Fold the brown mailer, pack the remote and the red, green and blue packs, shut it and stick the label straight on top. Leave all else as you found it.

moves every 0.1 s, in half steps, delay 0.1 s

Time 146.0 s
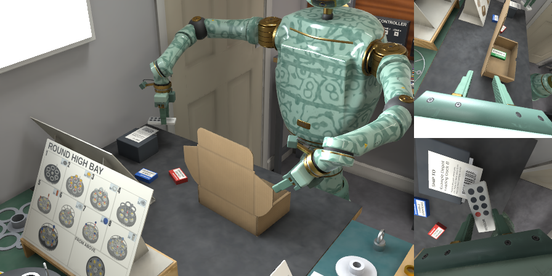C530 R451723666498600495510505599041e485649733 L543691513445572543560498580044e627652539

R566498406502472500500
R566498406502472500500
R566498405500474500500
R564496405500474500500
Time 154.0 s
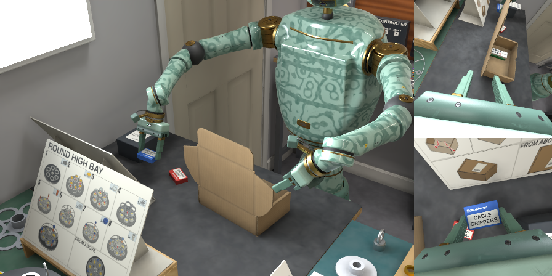C530 R442726610480594471417500556069e480660692 L543691513445571543560498580044e627652539

R606486503500508500500
R610496493500508498500
R605498475500506498500
R598500456502506498500e504494449
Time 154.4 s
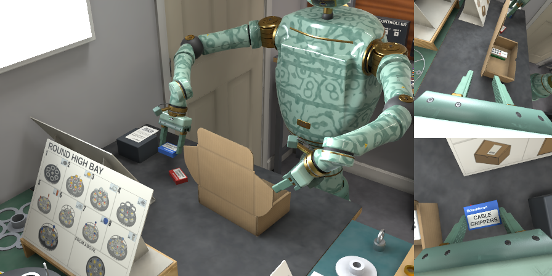C530 R463722610479594472421500561069e479657697 L543691513445571543560498580044e627652539

R594500439e509494428
R590498429500504500500
R587498423
R585498422498502500500
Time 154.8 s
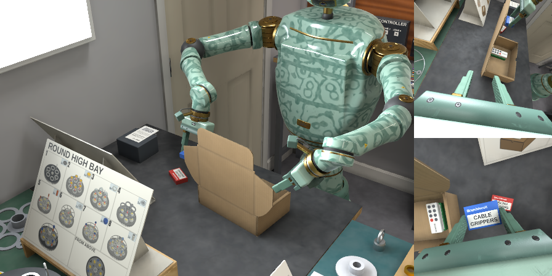C530 R482722599478594474423500564069e481657684 L543691513445572543560498580044e627652539

R583498422500502500500
R585498422500504500500
R585498422498504500500
R585498422
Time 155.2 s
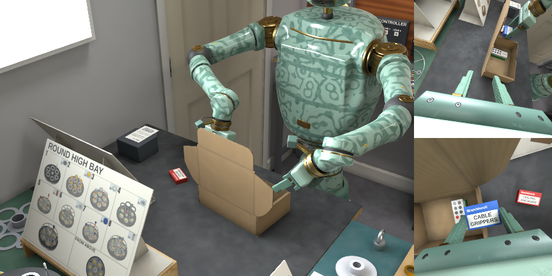C530 R500722582478594475424500565069e488657664 L543691513445572543560498580044e627652539

R585498424498502500500
R583498424498504500500
R581502426
R569518438498502500500
